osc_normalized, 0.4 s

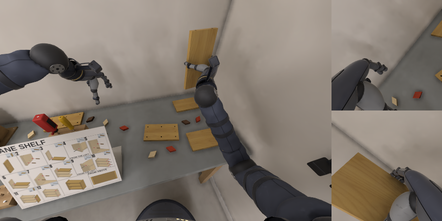R 647 -142 439, 91 42 0, 42 -91 0, 96, tips 14 -11 121, 21 119 116, 4 119 116, -13 118 115, -28 112 97. L 542 275 343, 0 0 -100, -100 9 0, 96, tips 15 8 124, 23 -104 125, 6 -104 125, -10 -40 68, -21 -40 61. Base. Head 0 47. Camera 131 0 673, 68 0 -73, 0 -100 0

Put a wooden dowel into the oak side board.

[0.000, 0.000, 0.000, 0.000, 0.000, 0.000, -1.00, 0.009, 0.002, 0.005, 0.000, 0.000, 0.000, 0.000, 0.000, 0.000, 0.000, 0.000, 0.000, 0.000, 0.000, 0.000, -0.245, 0.451, 0.000, 0.002, 0.001, 0.070, -0.13, 0.001, -0.107, 0.002, -0.001, 0.097, 0.003, 0.000, 0.098, 0.000, 0.000, 0.000, 0.000, 0.000, 0.000, 0.000, 0.000, 0.000, 0.000, 0.000, 0.000]
